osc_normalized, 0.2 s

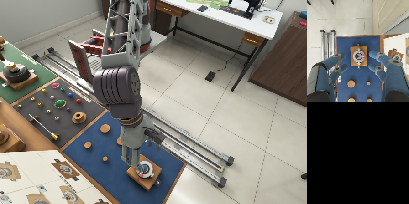R 801 -604 948, 37 -2 -93, -1 -100 1, 54, tips 18 -35 146, 18 35 146, -18 35 147, -18 -35 146. Camera 886 -767 1426, -30 56 -77, 82 56 9

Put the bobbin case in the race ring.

[-0.004, -0.002, 0.012, 0.000, 0.000, 0.000, 0.12, 0.000, 0.000, 0.000, 0.000, 0.000, 0.000, 0.000, 0.000, 0.000, 0.000, 0.000, 0.000]
